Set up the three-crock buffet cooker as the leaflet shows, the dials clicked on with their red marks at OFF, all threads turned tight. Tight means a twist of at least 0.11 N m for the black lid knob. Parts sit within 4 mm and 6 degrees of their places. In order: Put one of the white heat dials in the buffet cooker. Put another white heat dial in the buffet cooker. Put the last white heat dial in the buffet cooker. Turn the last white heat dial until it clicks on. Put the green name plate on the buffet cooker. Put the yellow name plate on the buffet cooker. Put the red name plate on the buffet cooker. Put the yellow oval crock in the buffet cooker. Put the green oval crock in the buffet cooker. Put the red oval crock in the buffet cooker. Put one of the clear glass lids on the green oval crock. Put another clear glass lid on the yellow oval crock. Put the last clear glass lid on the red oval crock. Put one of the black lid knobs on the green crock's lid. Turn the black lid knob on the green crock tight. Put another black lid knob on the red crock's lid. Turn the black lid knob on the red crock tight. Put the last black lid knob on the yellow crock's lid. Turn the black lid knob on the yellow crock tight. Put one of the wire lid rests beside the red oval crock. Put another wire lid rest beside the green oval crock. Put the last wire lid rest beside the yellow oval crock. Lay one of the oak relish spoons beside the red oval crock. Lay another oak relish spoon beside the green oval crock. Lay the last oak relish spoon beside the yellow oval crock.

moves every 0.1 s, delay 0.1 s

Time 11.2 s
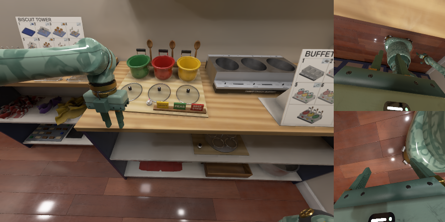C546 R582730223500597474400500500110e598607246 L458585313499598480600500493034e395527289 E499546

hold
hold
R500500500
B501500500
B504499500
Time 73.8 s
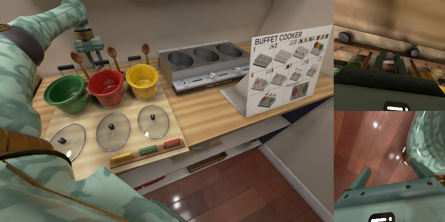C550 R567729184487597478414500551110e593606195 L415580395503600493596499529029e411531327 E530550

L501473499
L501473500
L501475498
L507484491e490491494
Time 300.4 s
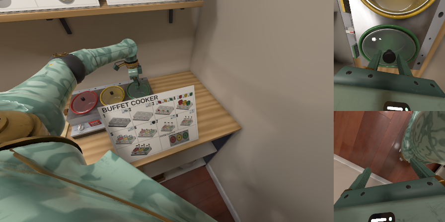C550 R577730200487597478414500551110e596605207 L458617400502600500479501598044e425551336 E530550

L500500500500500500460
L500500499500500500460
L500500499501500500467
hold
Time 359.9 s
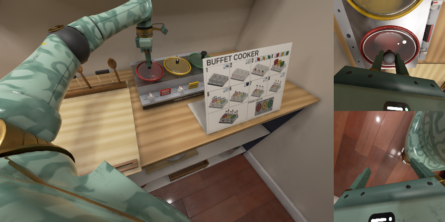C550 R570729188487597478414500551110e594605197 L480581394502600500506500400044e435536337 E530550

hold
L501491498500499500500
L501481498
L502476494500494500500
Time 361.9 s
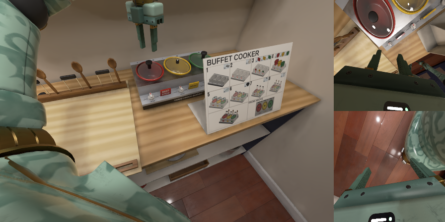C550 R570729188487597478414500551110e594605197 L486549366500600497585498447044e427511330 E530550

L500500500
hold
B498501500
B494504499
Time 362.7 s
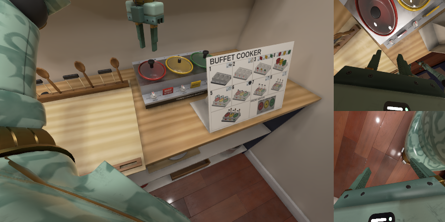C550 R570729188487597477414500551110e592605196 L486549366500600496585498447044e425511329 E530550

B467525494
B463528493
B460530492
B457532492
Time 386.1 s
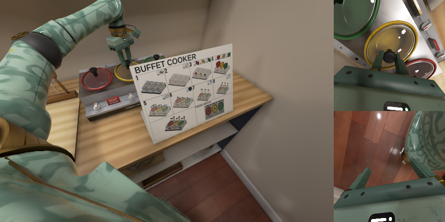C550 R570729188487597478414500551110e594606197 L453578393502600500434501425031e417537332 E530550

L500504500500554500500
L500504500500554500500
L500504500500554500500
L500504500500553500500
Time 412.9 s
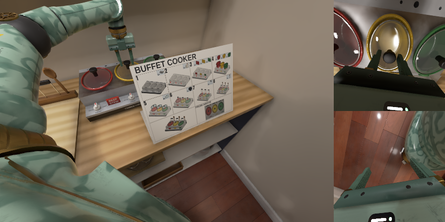C550 R570729188487597478414500551110e594605197 L453579393501600500586499550044e417526330 E530550

L499499500500444500500
L499499500500445500500
L500499500501457500500
L500499499501479500500
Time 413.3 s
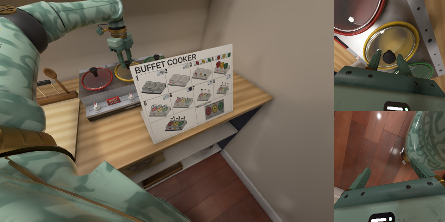C550 R570729188487597478414500551110e594606197 L453579393501600500523500597044e417524330 E530550

hold
L500500500
hold
hold
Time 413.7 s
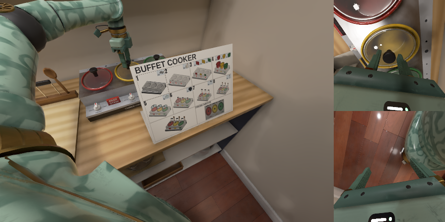C550 R570729188487597478414500551110e594606197 L453579393501600500513500599044e417524330 E530550

hold
L500500499500500500460
L500500499500500500460
L500499500500500500465
hold
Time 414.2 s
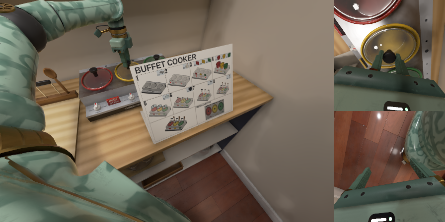C550 R570729188487597478414500551110e594606197 L453579393501600500513500599032e417524330 E530550

L500499499500503500500
L500500499500522500500
L500501500500542500500
L500501500499552500500e500504500
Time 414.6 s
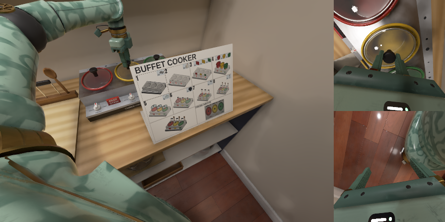C550 R570729188487597478414500551110e594606197 L453579393501600500535499594031e417525330 E530550

L500502499499553500500
L500503499500553500500
L499503499500554500500
L499504499499554501500
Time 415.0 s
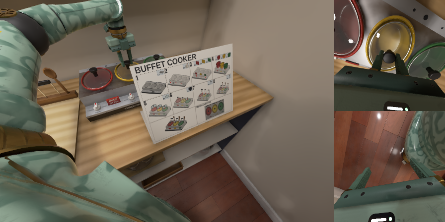C550 R570729188487597478414500551110e594606197 L453579393502600501591498541031e416528330 E530550

L499505499499553501500
L499505499500554501500
L499506499500553501500
L498507499500554501500
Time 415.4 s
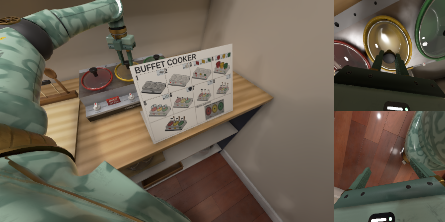C550 R570729188487597478414500551110e594606198 L453579393502600501593498464031e416531331 E530550

L498507499500555501500e499507501
L498508499500554501500e498505499
L498509499500550502500
L498509499500531502500
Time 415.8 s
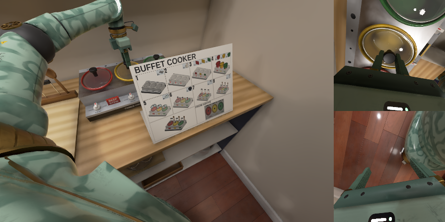C550 R570729188487597478414500551110e594606198 L453579393503600500539499408031e416533331 E530550

L498509499500512501500
hold
hold
hold
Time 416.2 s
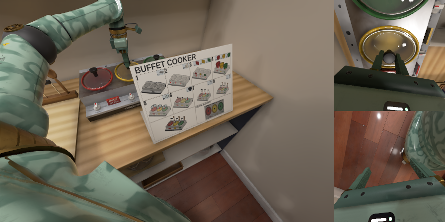C550 R570729188487597478414500551110e594606198 L453579393502600501521500402031e416533331 E530550

hold
hold
L498508500499503501500
L498508500499505501500
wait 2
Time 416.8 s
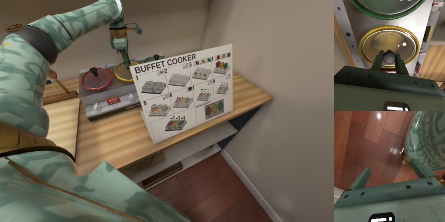C550 R570729189487597478414500551110e594606198 L453579394502600500517500402031e416533331 E530550

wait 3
L498508499500502501500
L498508499500503501500
hold
hold
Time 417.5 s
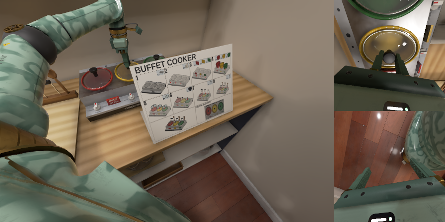C550 R570729188487597478414500551110e594606198 L453579393502600501515500401031e416533331 E530550

hold
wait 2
L498508500499503500500
L498508500499505500500
L498508500500504501500
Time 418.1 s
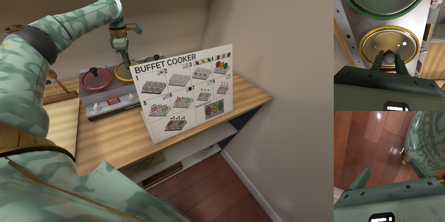C550 R570729189487597478414500551110e594606198 L453579394502600500512500401031e416533331 E530550

hold
hold
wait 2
L498508500499502500540
L498508500499502500540
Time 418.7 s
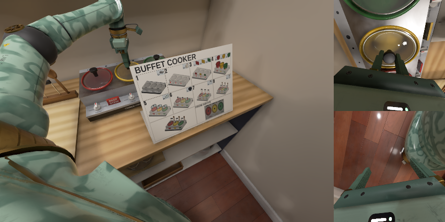C550 R570729189487597478414500551110e594606198 L453580393502600500511500401043e416534331 E530550

L499506500500501500535
hold
hold
hold
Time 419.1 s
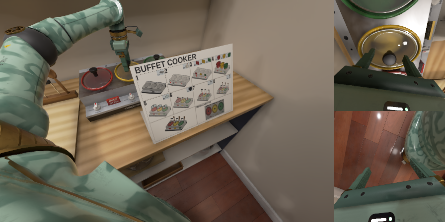C550 R570729188487597478414500551110e594605197 L453581393502600500510500400078e416534331 E530550

L500494500
L501483499500499500500
L507478495502496499500
L517481490504491496500
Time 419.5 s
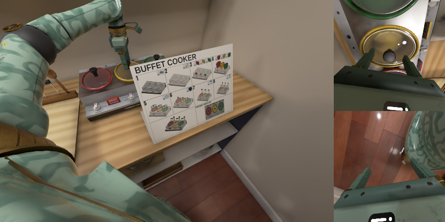C550 R570729188487597478414500551110e594605197 L454576392502600501512501401078e416532330 E530550

L523485487505488494500
L526485486506486493500
L527486485506486493500
L527486485506486493500
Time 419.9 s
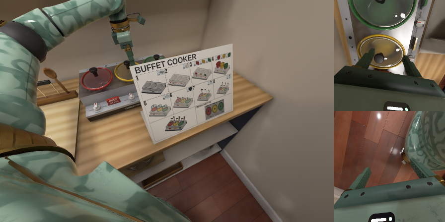C550 R570729188487597478414500551110e594606197 L465569386510599511532507406078e411530328 E530550

L527486485505486493500
L526486485505486493500
L526486485506486493500
L525486486506486493500
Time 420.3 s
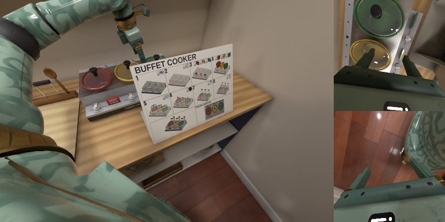C550 R570729188487597478414500551110e594606197 L476563380516596522552511416078e410528327 E530550

L523488487505488494500
L518491489504491495500
L512494493502494496500
hold
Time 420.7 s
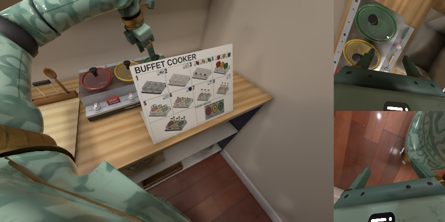C550 R570729188487597478414500551110e594606197 L484559375519593531565511425078e411527327 E530550

hold
hold
hold
hold
B498502507
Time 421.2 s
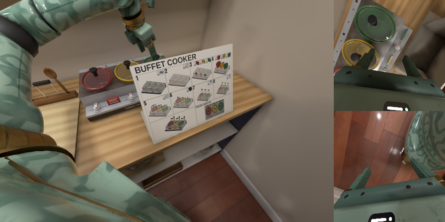C550 R570729188487597478414500551110e594606197 L484559375520593530565511425078e411527327 E530550

B495507519
B491511531
L497499500 B487515543
B483519555
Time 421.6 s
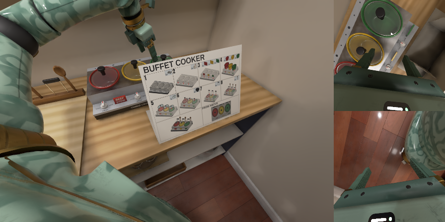C550 R570729188487597478414500551110e593605199 L484559375519593530565511425078e407527325 E530550

B481522563
B479524570
B477526575
B476527576
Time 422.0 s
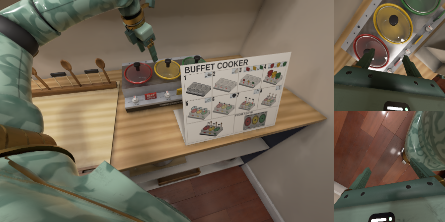C550 R570729188487597478414500551110e592606200 L484559375520593530565511425078e405527324 E530550

B477526575
B478525571
B480523566
B483520558
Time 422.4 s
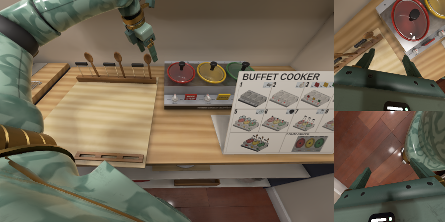C550 R570729188487597477414500551110e593606199 L484559375520593530565511425078e407527325 E530550

B486517548
B489513536
B493508522
B497504510
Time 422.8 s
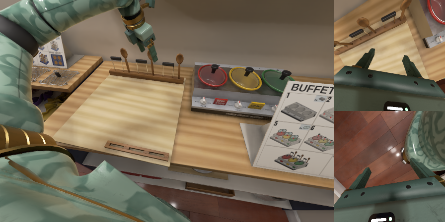C550 R570729188487597477414500551110e594606198 L484559375520593530565511425078e410527327 E530550

hold
hold
hold
hold
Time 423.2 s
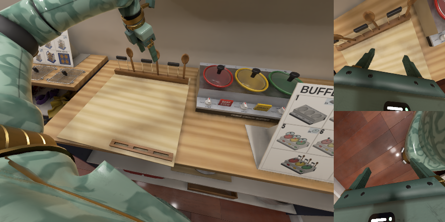C550 R570729188487597478414500551110e594606197 L484559375520593530565511425078e411527327 E530550

L498508505501497498500
L496518510503493497500
L493527516505490496500
L492532519506488494500
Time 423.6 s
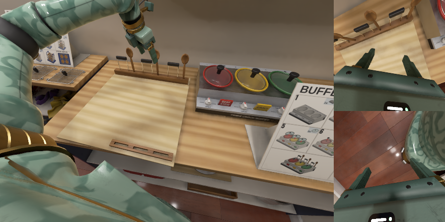C550 R570729188487597478414500551110e594606197 L483564378520592534570511430078e409530327 E530550

L491536522506486493500
L491537522506485493500
L491537522507485493500
L490537522507486493500
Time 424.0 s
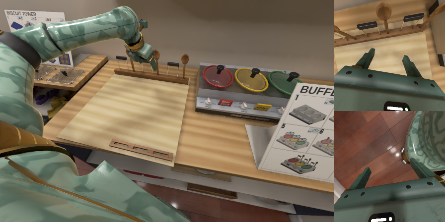C550 R570729188487597478414500551110e594606197 L480580388520587546584508447078e406537326 E530550

L490537523507486493500
L490536522507486493500
L492531519506487494500
L493526515505490495500
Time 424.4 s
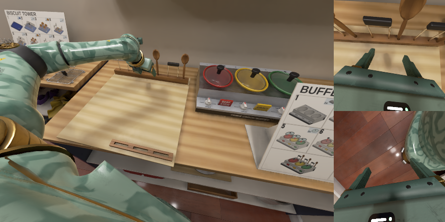C550 R570729188487597478414500551110e594606197 L476596397517580557594503467078e407544326 E530550

L495518510504493497500
L497511506503495498500
L499504503
Le501497501
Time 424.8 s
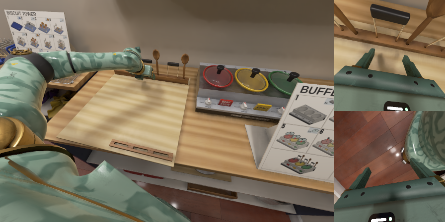C550 R570729188487597478414500551110e594606197 L474603402515577562597500476078e408546326 E530550

hold
hold
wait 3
L499500500
hold
